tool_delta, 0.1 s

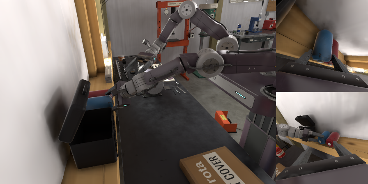R -43 324 920, -63 38 -68, -73 1 68, 89. L -171 424 752, -66 58 48, -11 -70 70, 80. Camera 483, -2 45 89, 100 6 0

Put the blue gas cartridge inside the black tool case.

R500500500 L512520469500501500480
